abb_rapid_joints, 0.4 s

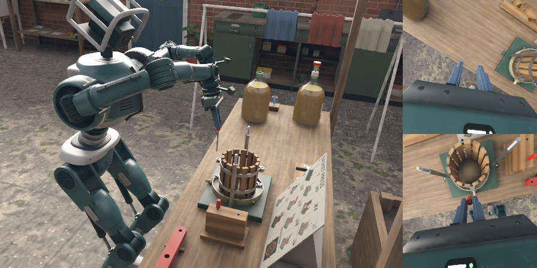R joints 117 -5 -107 84 -76 74 85, 442 102 312, 26 -1 -97, 0 -100 1, 14. L joints 109 94 -95 131 -104 92 55, 365 416 318, 35 20 -91, 34 -94 -7, 32. Torso joints 353. Base. Camera 735 -1113 913, -25 85 -46, 95 31 5
T_ROB_R: MoveAbsJ [116.7,-5.0,-107.3,84.2,-75.8,73.8,85.1], vmax, fine, tool0;
T_ROB_R: g_MoveTo 13.7;
T_ROB_L: MoveAbsJ [108.8,94.0,-94.6,131.3,-103.6,91.8,54.9], vmax, fine, tool0;
T_ROB_L: g_MoveTo 31.8;
Set_torso [352.5];
Set_base [0.0,0.0,0.0];

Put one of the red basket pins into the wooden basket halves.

T_ROB_R: MoveAbsJ [114.9,-4.9,-110.0,85.0,-79.2,71.1,86.1], vmax, fine, tool0;
T_ROB_R: g_MoveTo 0.0;
Set_base [0.0,0.1,0.0];
